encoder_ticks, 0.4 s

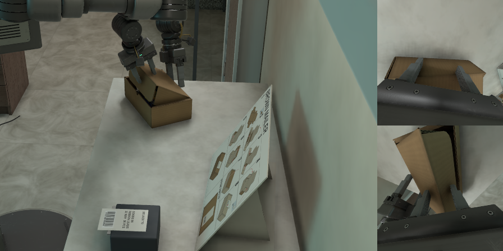R joints 85 11 -111 111 -64 -34 92, 476 -43 135, 34 16 -92, -93 -4 -35, 46. L joints 79 -1 -118 52 -44 19 -26, 599 -11 66, -2 -34 -94, 4 -94 34, 76. Torso joints 823. Base. Camera -102 -1604 1010, 36 76 -54, 91 -41 3
3010,2172,789,3314,1317,1660,3098,46,2948,2032,703,2643,1549,2260,1758,76,823,0,0,2048

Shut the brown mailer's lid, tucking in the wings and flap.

2994,2172,780,3306,1329,1632,3085,49,2948,2030,703,2641,1548,2263,1756,76,823,0,0,2048
